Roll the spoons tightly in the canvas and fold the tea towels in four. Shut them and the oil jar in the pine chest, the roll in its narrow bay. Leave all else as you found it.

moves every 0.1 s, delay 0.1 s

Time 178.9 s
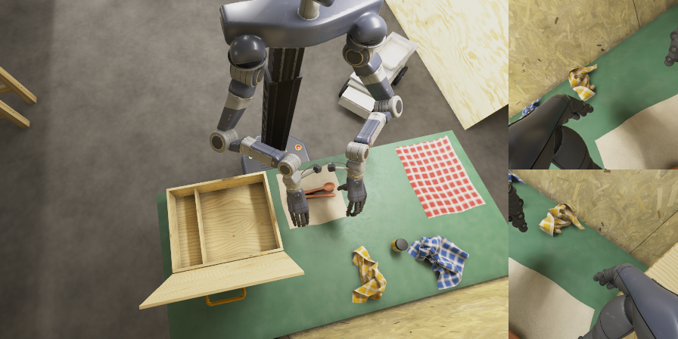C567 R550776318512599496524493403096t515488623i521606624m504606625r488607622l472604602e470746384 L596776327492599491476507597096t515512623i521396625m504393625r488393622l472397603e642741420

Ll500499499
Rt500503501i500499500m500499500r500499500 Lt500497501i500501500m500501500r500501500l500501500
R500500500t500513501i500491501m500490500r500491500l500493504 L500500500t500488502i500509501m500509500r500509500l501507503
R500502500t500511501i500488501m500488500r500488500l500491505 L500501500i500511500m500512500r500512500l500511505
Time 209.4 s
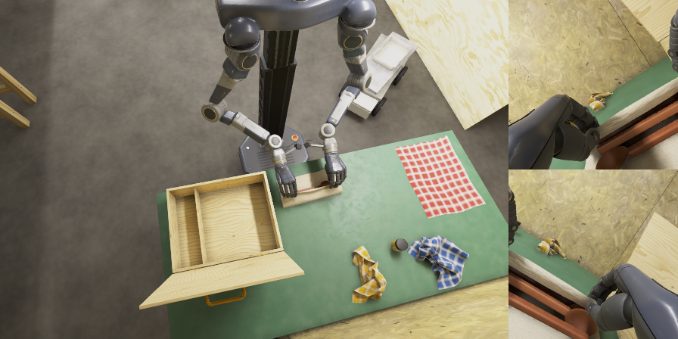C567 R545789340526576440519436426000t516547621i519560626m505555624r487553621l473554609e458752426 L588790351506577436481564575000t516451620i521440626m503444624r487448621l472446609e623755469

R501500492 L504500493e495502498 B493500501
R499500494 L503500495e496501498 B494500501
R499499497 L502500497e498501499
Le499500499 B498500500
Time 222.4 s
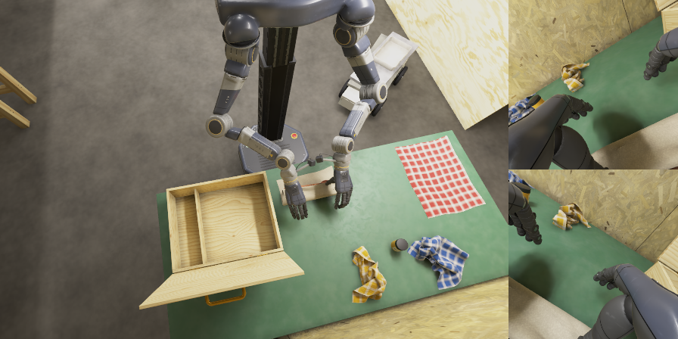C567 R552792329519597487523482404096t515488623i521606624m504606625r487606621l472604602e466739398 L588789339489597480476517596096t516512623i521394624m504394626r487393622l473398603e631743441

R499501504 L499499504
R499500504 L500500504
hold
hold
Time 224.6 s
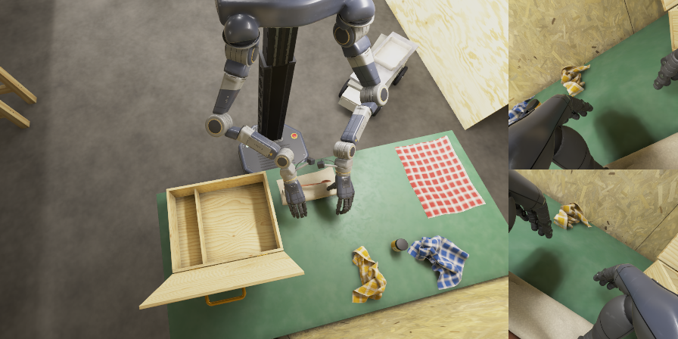C567 R552792330519597487523482404096t515488623i521606624m504606625r487606621l472604602e465740399 L589789332489597480476517596096t516512623i521394624m504394626r487393622l473398603e630741436

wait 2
L500500501
hold
L499500501
L499500501
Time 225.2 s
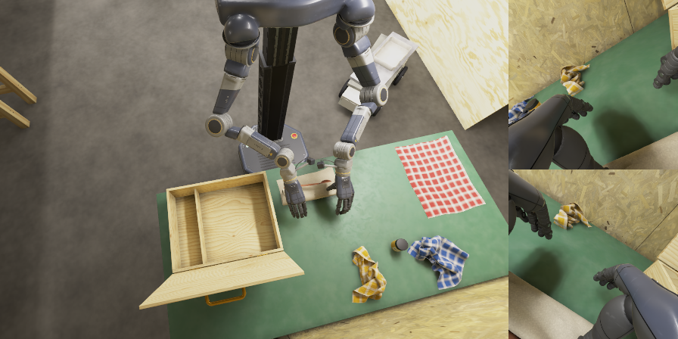C567 R552792330519597487523482404096t515488623i521606624m504606625r487606621l472604602e465740399 L589790332489597480476517596096t516512623i521394624m504394626r487393622l473398603e630741436

hold
L500501501
Lt499500500
hold
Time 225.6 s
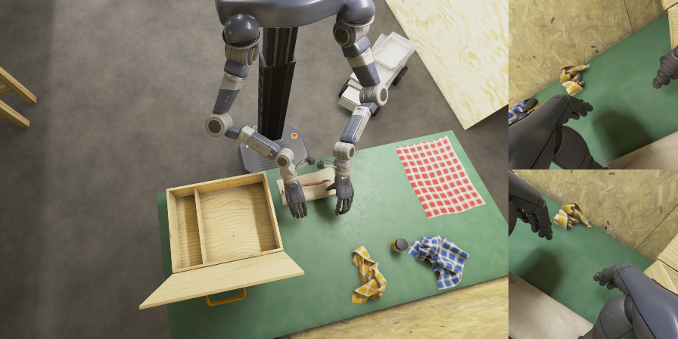C567 R552792330519597487523482404096t515488623i521606624m504606625r487606621l472604602e465740399 L589790332489597480476517596096t516512623i521394624m504394626r487393622l473398603e630741436

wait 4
L500500501
hold
L499501501
hold
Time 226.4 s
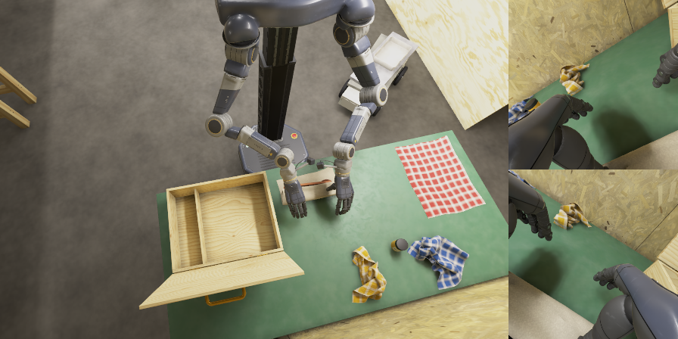C567 R552792330519597487523482404096t515488623i521606624m504606625r487606621l472604602e465740399 L589791332489597480476517596096t515512623i521394624m504394626r487393622l473398603e629741436

Lt501500500
Lt501500500
hold
hold
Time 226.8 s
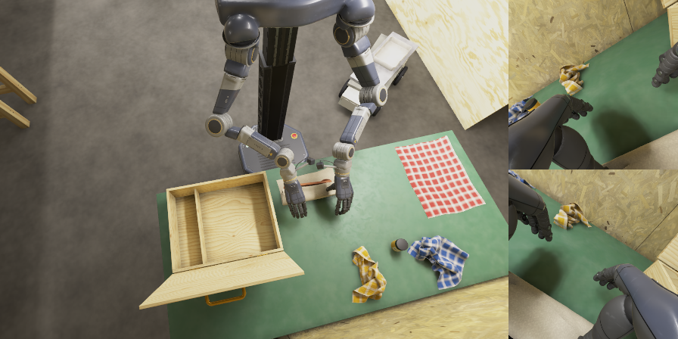C567 R552792330519597487523482404096t515488623i521606624m504606625r487606621l472604602e465740399 L588791332489597480476517596096t515512623i521394624m504394626r487393622l473398603e629741436

L500500501
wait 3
L500499502
L499500504
L499500504
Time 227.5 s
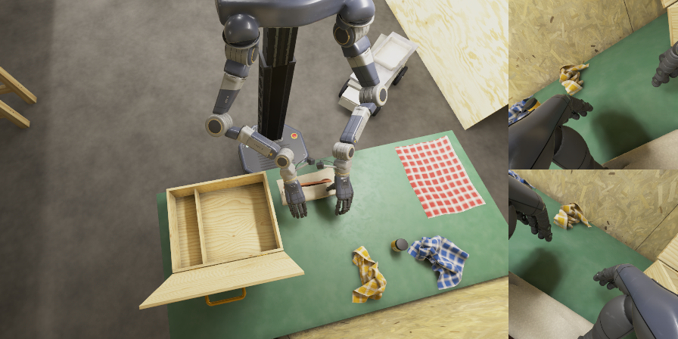C567 R552792330519597487523482404096t515488623i521606624m504606625r487606621l472604602e465740399 L588791333489597480476517596096t515512623i521394624m504394626r487393622l473398603e629742436

L499499504
L499499505t500501499
L499500505
L499500504t499501500
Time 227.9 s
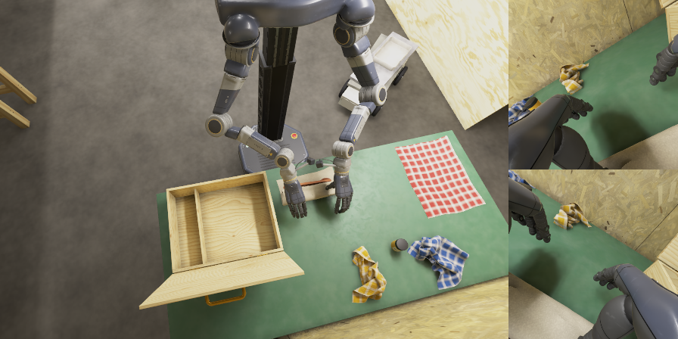C567 R552792330519597487523482404096t515488623i521606624m504606625r487606621l472604602e465740399 L588791334489597480476517596096t516512623i521394624m504394626r487393622l473398603e629742438

L499500504
L499500505
L499500505t500499500
L499500504
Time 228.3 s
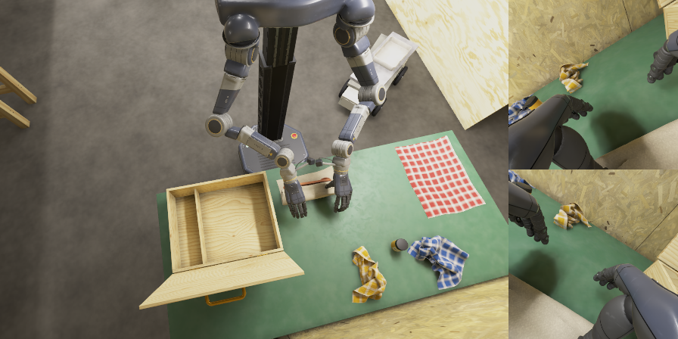C567 R552792330519597487523482404096t515488623i521606624m504606625r487606621l472604602e465740399 L588791336489597480476517596096t515512623i521394624m504394626r487393622l472398603e629743439

L499500504
L499500505
L499500505t501501500
L499500504
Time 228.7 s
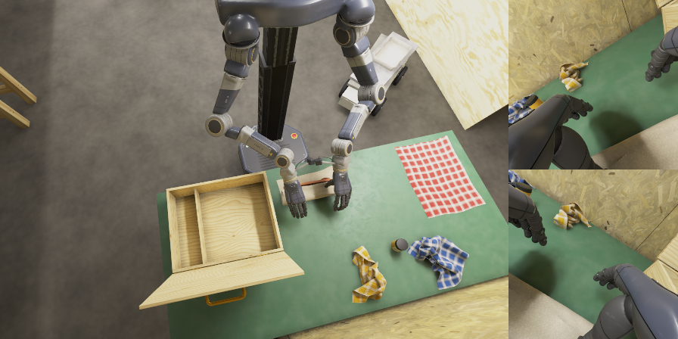C567 R552792330519597487523482404096t515488623i521606624m504606625r487606621l472604602e465740399 L587792337489597480476517596096t515512623i521394624m504394626r487393622l472397603e629744440

L499500504t500501500
L499500504
L499500505
L499500505
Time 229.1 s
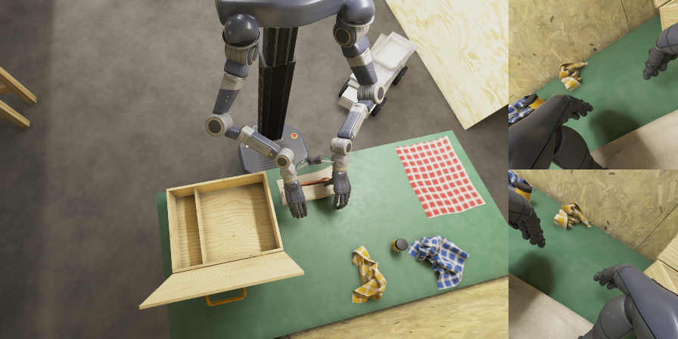C567 R552792330519597487523482404096t515488623i521606624m504606625r487606621l472604602e465740399 L587792338489597480476517596096t515513623i521394624m504394626r487393622l472397603e629745441

L499500504
L499499503
hold
hold
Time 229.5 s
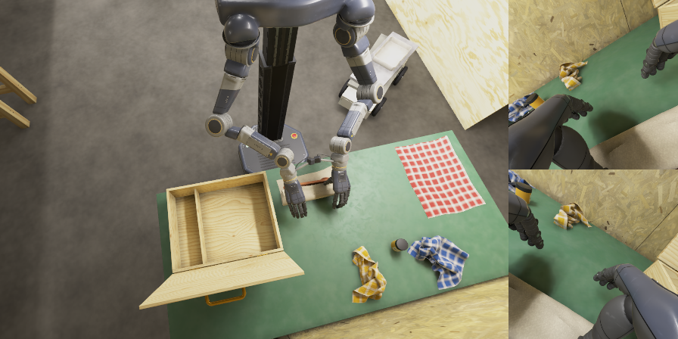C567 R552792330519597487523482404096t515488623i521606624m504606625r487606621l472604602e465740399 L586792340489597480476517596096t515513623i521394624m504394626r487393622l472397603e629745442

L500500501
hold
R500498501 L500498502
R500495502 L500495502
R500492502 L500492502500501500500
R499490503 L500489503
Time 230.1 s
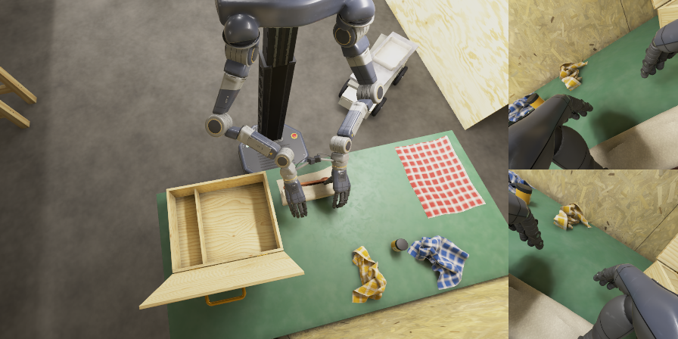C567 R552790331519597487523482404096t515488623i521606624m504606625r487606621l472604602e465740399 L587790340489597480477517596096t515513623i521394624m504394626r487393622l472397603e629745443

R498490504501500501500 L500490505
R497493506502499501500 L499493507502500500500
R497496508502499501500 L498496508503500500500
R496499511503500501500 L499498510504500500500
